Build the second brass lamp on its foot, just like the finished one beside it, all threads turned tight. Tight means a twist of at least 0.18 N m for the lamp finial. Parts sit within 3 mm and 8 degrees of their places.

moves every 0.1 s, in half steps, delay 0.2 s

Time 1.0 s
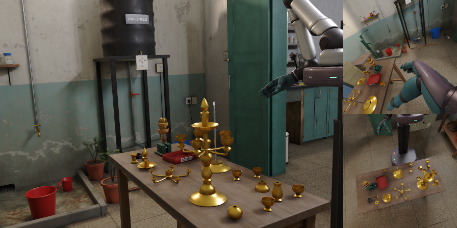C509 R623537635425557465465512593096t515488623i521606624m504606625r487607622l472604602e659424649

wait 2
Ri501500500r500489501l500498501
Ri502500500m501500500r500458494l502476507
Rm502500500r502437467l506446496
Rm502500500r503451448l507440468
Ri501500500l505464455
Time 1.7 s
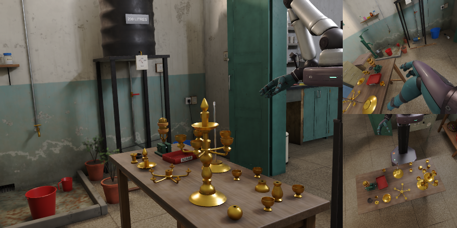C509 R623537635425557465465512593096t515488623i523605624m505606625r488560612l474574609e659424649

Rl501490466
Rl500501485
Rr500501495
R499500498l500501497
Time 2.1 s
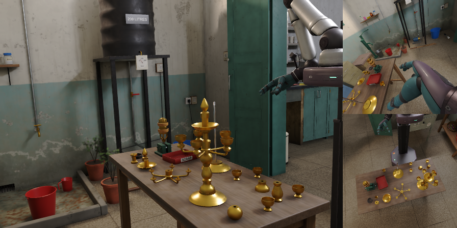C509 R623537635425557465465512593096t515488623i524605624m506606625r490539570l479538562e659424649

R497500499
R494502500502498499500
R487506500
R481508500503498497500e470504494
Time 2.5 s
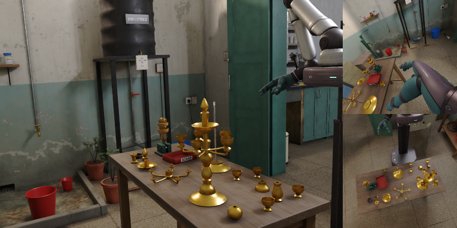C509 R623537635425557465465512593096t515488623i524605624m506606625r490540566l478539560e659424649

R475510500505496496500e460504489
R466512499506496494500e450504484
R459516498506494494500e444504479
R452518496506494494500e436506476
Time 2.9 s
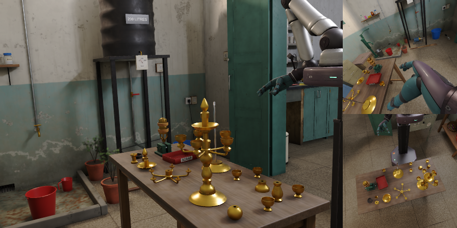C509 R619539635427559465464511593096t515488623i524605624m506606625r490540566l478539560e654425648

R444518492509494495500e428508470
R438518488509494495500e423510463
R430520482511492494500e419510456
R426520477511492494500e416510447
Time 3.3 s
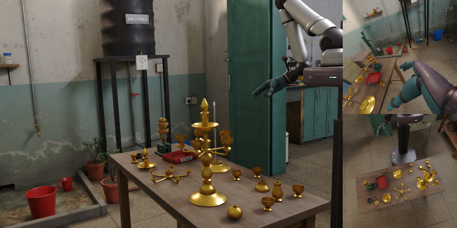C509 R612542634430562465461508592096t515488623i524605624m506606625r490540566l478539560e643426644

R419520469511492494500e412510438
R416520460511492494500e411510428
R412520448511492496500e410512419
R412520438511492496500e412514408
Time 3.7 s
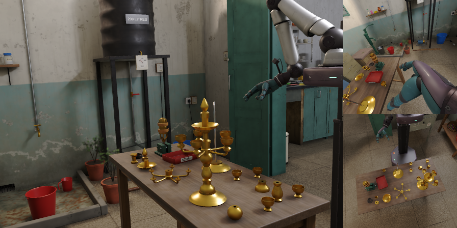C509 R600545631434566465457505590096t515488623i524605624m506606625r490540566l478539560e630428635

R412520425511492496500e415514398
R414520414509490497500e420514388
R419518403510490499500e428514381
R426518392508492499500e436516372
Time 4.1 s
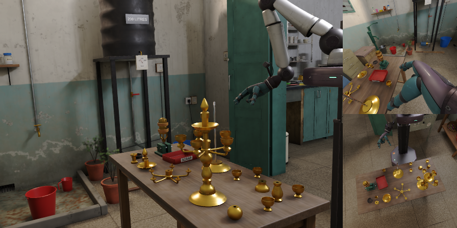C509 R584549619437570466452500588096t515488623i524605624m506606625r490540566l478539560e617430621

R433518382508492499500e446514366
R442518372506492498500e457514360
R454518364506492498500e467514359
R466518361504492499500e479514357
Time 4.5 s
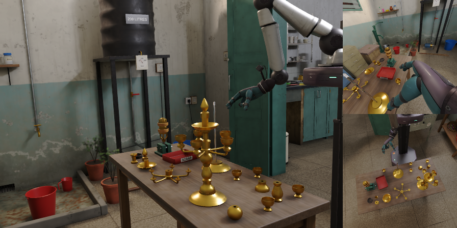C509 R574552603439572466449497586096t515488623i524605624m506606625r490540566l478539560e608432601

R479518357504494499500e490516357
R492518357502494499500e501514358
R503518357501494497500e510514361
R516518359501494497500e519514366
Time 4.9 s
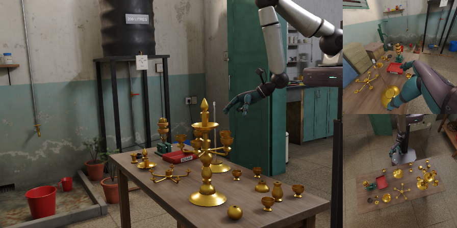C509 R570555579441573465445496584096t515488623i524605624m506606625r490540566l478539560e605434579

R525518366501494496500e528512374
R535518371e535512382
R542518379499494496500e540512391
R548518390499494496500e543512400
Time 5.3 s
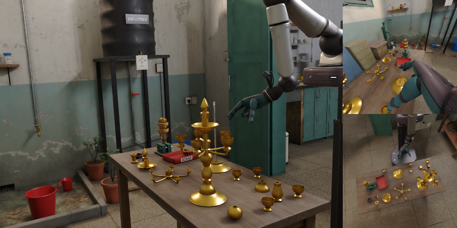C509 R572558561443574464443496582096t515488623i524605624m506606625r490540566l478539560e609436559

R552516401e544510408
R552514412499496496500e545508418
R551514421499496496500e544508427
R548512432501496496500e542506439
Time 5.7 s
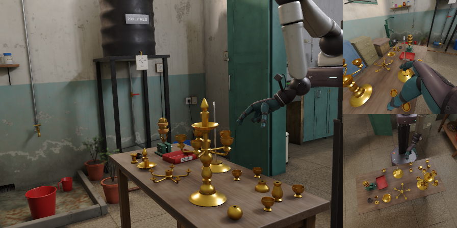C509 R580560544446575462441498581096t515488623i524605624m506606625r490540566l478539560e615438544

R546512444501498496500e537506449
R539508454501498496500e532504459
R534508465e527504467
R526504476e519502476
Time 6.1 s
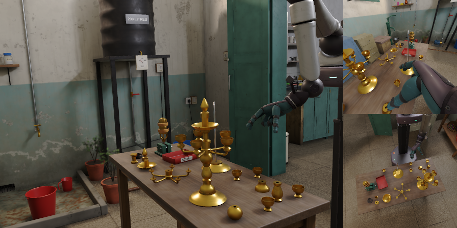C509 R587563533448576462440499580096t515488623i524605624m506606625r490540566l478539560e621439535

R516502486e514502485
hold
R504500499
hold
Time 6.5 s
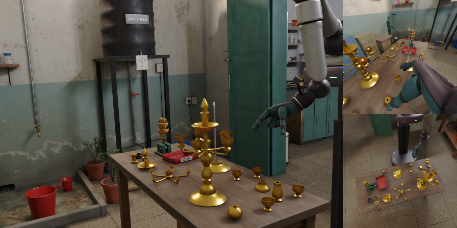C509 R590563530449577461439499579096t515488623i524605624m506606625r490540566l478539560e624439532

hold
hold
hold
R501498504
R502498506
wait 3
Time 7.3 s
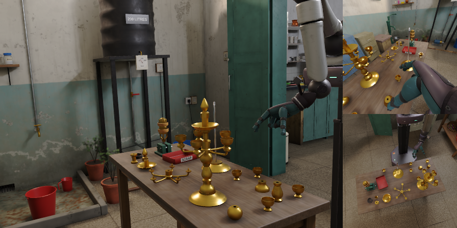C509 R590563530449577461439499579096t515488623i524605624m506606625r490540566l478539560e624439532

R512488509499500498500t500501500m500499500
R522482514i500497501m500499500
R531486515502500495500t500508502i500494502m500496501r500500499
R534498513504498494500t500505501i500495501m500495500r499500500
R530514506507498491500r499500500
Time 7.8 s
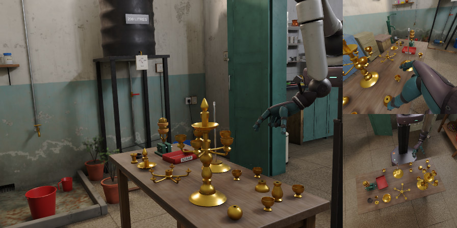C509 R592562532450577461439500579096t515491624i524603625m506605626r490540566l478539560e625437533

R523526500507498491500t500507501i500498500m500498500r500500499
R516536497507498491500t500502500i500498500m500497500r501500500
R511540494507498491500t500511502i500496501m500494500r500500499l501500499
R508542493507498491500t500501500i500497500m500496500r500500501l501500500
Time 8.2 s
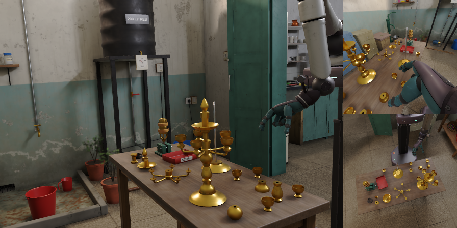C509 R596564532453580464439500579088t515497625i524599626m506601626r490540565l478539559e625439531

R503542490506498492500t500505500r500501500
R499544490506498492500t501518500i499492501m500492500r500501498l500500498
R493542487506498492500t500500499i500498499m500495500r500500501l500500501
R489542487506496492500t500497499m500495500r500499501l500500501
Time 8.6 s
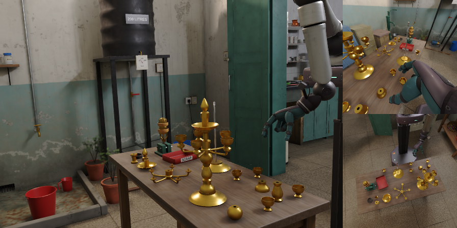C509 R597572530458584466438500578072t515507626i523593626m506594626r490541565l479539559e624444529

R484540484506496492500t499496499i501501499m500496500
R478542485506496494500i500496500
R472542482504494494500t500503500i500495500m500495500
R466544482504494494500t500503500i500495500
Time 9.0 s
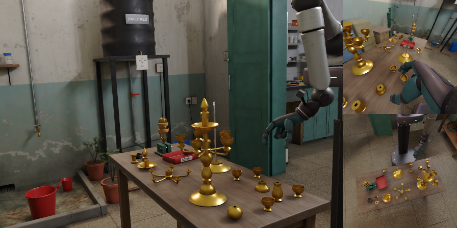C509 R595578528462587468436500577068t515506625i524591625m506587626r490540566l479539560e622449528

R460546478504492494500t500503500i500495500m500496500
R457554473506488494500t500503500i500495500
R453560470508486493500t500504500i500498500m500497499
R461560473506488494500t501515498i500493499m500492498r500501498l500500498
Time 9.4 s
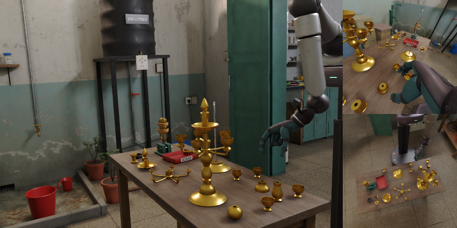C509 R589586524466589469433500574059t515510625i524584625m506583626r490540566l479539560e619455527

R470550481504492494500t500501500i500499500m501500500r500501500l501500500
R483532489r500500501
Rm500504501l500500501
R498504501500498500500
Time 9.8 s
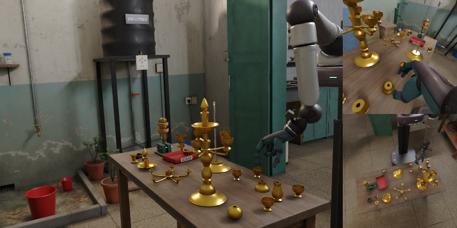C509 R584594520470591471429500571052t515514625i524581625m507581625r490540566l479539559e617462527

R501500502
hold
hold
R497510497t500502500m500499500
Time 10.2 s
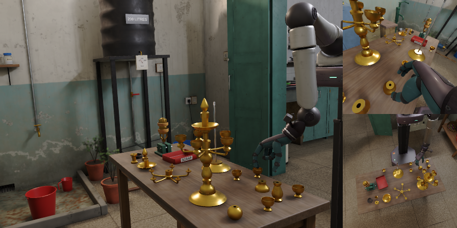C509 R584595520471591470429500570055t515512625i524582625m506582625r490540566l479539560e617462527

R494522494t500506500i500497500m500497500r500500499l500500499
R490536489t500504500i500496500m500496500l501500500
R486542486t500504500i500497500m500498500
R486544486i500496500m500496500
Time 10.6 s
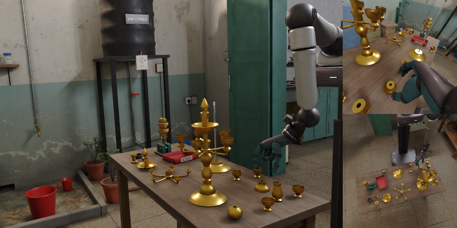C509 R583597519471591470429500570050t515515625i524580625m506580625r490540566l478539559e617465526

R486540486t500504500i500498500m500498500
R488536489i500496500m500496500
R491530493t500505499
Rt500501500i500497500
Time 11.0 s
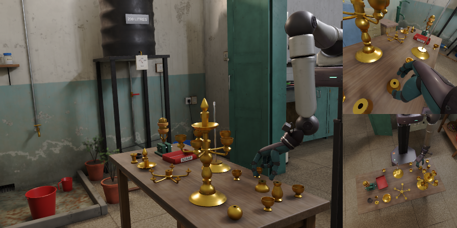C509 R581604517471591470429500570041t515519625i524576625m506576625r490540566l479539560e616472525

R497510499m500499500
hold
Rt500506500i500494500m500494500
Rt500502500i500499500m500499500
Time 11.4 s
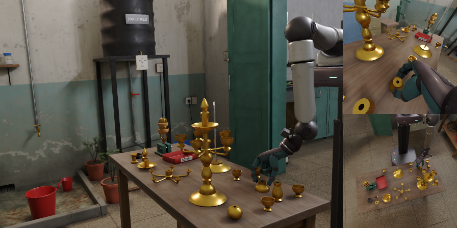C509 R580607516471591470429500570038t515521625i523573625m506574625r490540566l479539560e616475525

Rt500507498i500497499m500497499r500500499l500500499
Rt500505500i500495500m500495500r500500501l499500500
Ri500496500m500495500r500500501
Rt500497500i500499500m500496500l500500501
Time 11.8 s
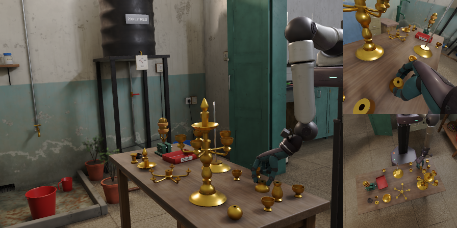C509 R580607516471591470429500570029t515526624i524569625m506570625r490540565l479539559e616475525

Rt500503499i500499499m500499499l501500500
Rt501510498i499496499m500497499r500500497l501500498
Rt501514497i499495499m500496499
Rt501512497m500496498r500500497l501500497
Rt501512497i500493499m500494498r500500497
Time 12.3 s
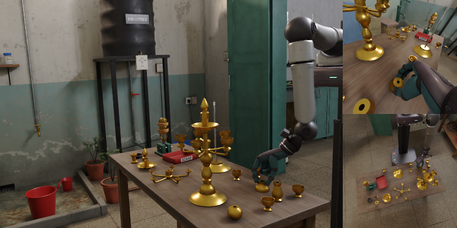C509 R580607516471591470429500570024t515528624i523567625m506567625r490540564l479539558e616475525

Rr500500497l501500497
Rr500500497
Rt501512497i499493498m500494498r500500497l500500498
Rt501513496r500500497l500500498
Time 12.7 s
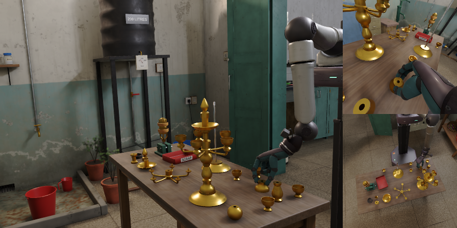C509 R580607516471591470429500570023t515528624i524567626m506567625r491540561l480539555e616475525

Rl500500498
Rr499501498l500501498
R501496502
R501482504500502500500
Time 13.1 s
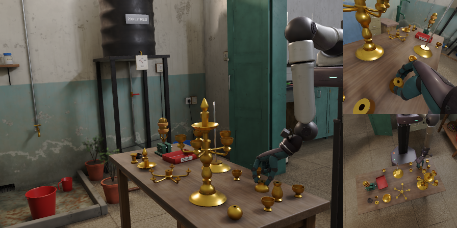C509 R580607516471591470429500570023t515528624i524566625m506567625r490540557l479540552e616475525

R499464509r500502499l500501499
R495432521500508500500
R487406534500514500500
R480388552500522500500
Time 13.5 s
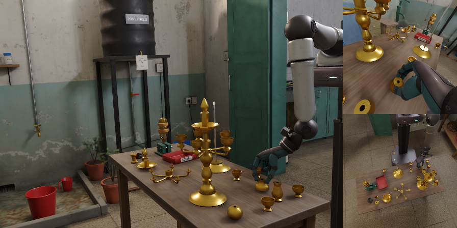C509 R579601517470591471430500572023t515528624i524566625m506567625r490542556l478541551e616471526

R475380566500528500500
R470378578500534500500
R470380583500536500500t503513497r500501499l500501500
R469382585500532500500
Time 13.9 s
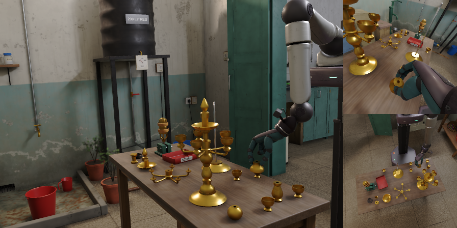C509 R576586525467591475439500580023t515528624i524566625m506567625r490542556l478541551e615454533

R469384585500524500500
R465386589500518500500
R464386589500516500500
R462388592500516500500
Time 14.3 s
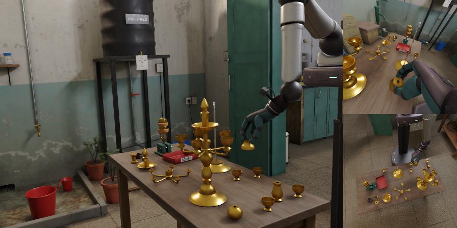C509 R570566540463591480453500588023t515528624i524566625m506567625r490543556l478542551e616437544

R462388590500514500500
R462388592501514502500
R462390592501514502500
R462392590500516500500
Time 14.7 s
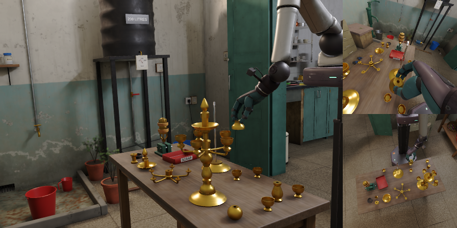C509 R564551552462591483459500591023t515528624i524566625m506567625r490543556l478542551e621423556

R463398587500516500500
R468410577500514500500
R474426564500510500500
R479446550500508500500
